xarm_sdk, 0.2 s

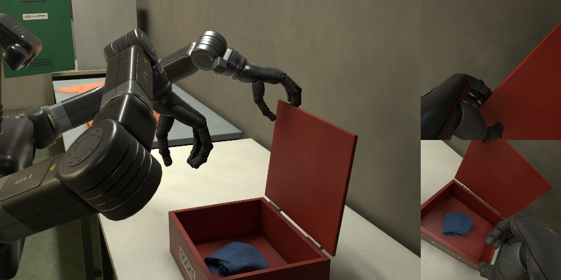R 404 -122 301, -10 -1 -100, 99 10 -10, 31, tips 15 24 124, 21 70 125, 4 70 125, -12 70 122, -28 73 109. L 678 56 331, 37 -10 -93, -89 25 -38, 38, tips 16 -23 123, 21 -76 125, 4 -76 125, -13 -74 122, -28 -76 109. Base. Camera 256 -1005 620, 22 93 -30, 97 -23 -1
right.set_servo_cartesian([404.0, -122.4, 301.2, -174.4, 0.1, 95.6])
right.set_gripper_position(271)
right.move_thumb(15.2, 24.2, 124.4)
right.move_index(21.1, 69.6, 125.4)
right.move_middle(4.0, 70.0, 124.8)
right.move_ring(-12.3, 70.2, 121.6)
right.move_little(-27.8, 72.6, 109.2)
left.set_servo_cartesian([678.4, 56.4, 331.1, -157.7, 0.1, -105.5])
left.set_gripper_position(336)
left.move_thumb(15.6, -23.1, 123.3)
left.move_index(21.1, -75.8, 125.1)
left.move_middle(4.1, -76.2, 124.6)
left.move_ring(-13.0, -74.4, 121.9)
left.move_little(-27.6, -75.9, 109.1)
base.move(0.0, 0.0, 0.0)

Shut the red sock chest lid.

right.set_servo_cartesian([404.2, -122.3, 301.5, -174.4, 0.1, 95.6])
right.set_gripper_position(275)
right.move_thumb(15.3, 23.9, 124.4)
right.move_index(21.0, 69.6, 125.2)
right.move_middle(4.0, 70.2, 124.9)
right.move_ring(-12.3, 71.0, 121.7)
right.move_little(-27.6, 72.8, 109.2)
left.set_servo_cartesian([641.4, 52.6, 332.2, -156.4, -0.1, -106.6])
left.set_gripper_position(207)
left.move_thumb(16.1, -32.5, 121.6)
left.move_index(21.1, -68.3, 124.2)
left.move_middle(4.1, -72.6, 124.3)
left.move_ring(-13.0, -72.1, 121.9)
left.move_little(-27.6, -73.7, 109.1)
base.move(0.0, -0.2, 0.0)
